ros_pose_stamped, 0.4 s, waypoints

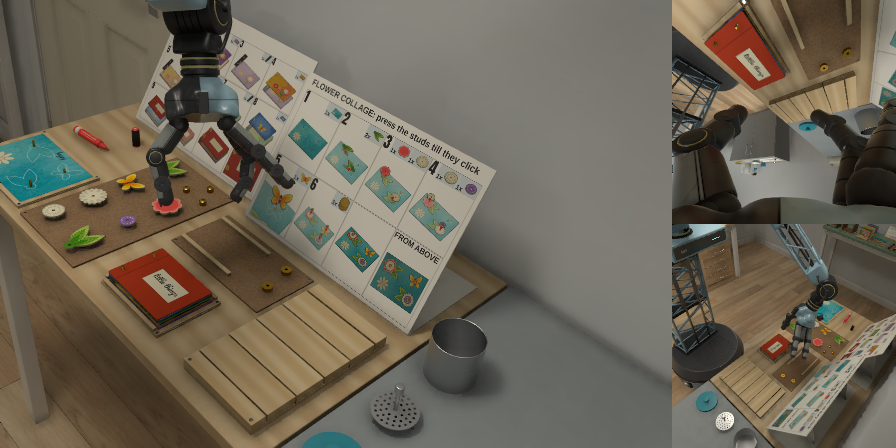R 792 -49 1006, -29 -37 -88, 77 -64 1, 87, tips 0 -62 176, 30 125 157, 0 47 177, -30 125 157. Base. Camera 110 -757 1666, 67 45 -59, 61 -79 10
pose: {position: {x: 0.7921, y: -0.0488, z: 1.0059}, orientation: {x: 0.880, y: 0.409, z: -0.217, w: 0.107}}
gripper: {position: 0.0866}
thumb: {thumb_x: 0.0000, thumb_y: -0.0624, thumb_z: 0.1761}
index: {index_x: 0.0303, index_y: 0.1250, index_z: 0.1566}
middle: {middle_x: 0.0000, middle_y: 0.0475, middle_z: 0.1772}
ring: {ring_x: -0.0303, ring_y: 0.1247, ring_z: 0.1569}
base: {forward: 0.0000, left: 0.0000, turn_left: 0.000}

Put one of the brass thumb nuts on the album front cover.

pose: {position: {x: 0.8525, y: -0.0996, z: 0.9922}, orientation: {x: 0.716, y: 0.678, z: -0.111, w: 0.125}}
gripper: {position: 0.0569}
thumb: {thumb_x: 0.0000, thumb_y: -0.0485, thumb_z: 0.1751}
middle: {middle_x: 0.0000, middle_y: 0.0289, middle_z: 0.1599}
ring: {ring_x: -0.0303, ring_y: 0.1250, ring_z: 0.1573}
base: {forward: 0.0001, left: 0.0000, turn_left: 0.000}
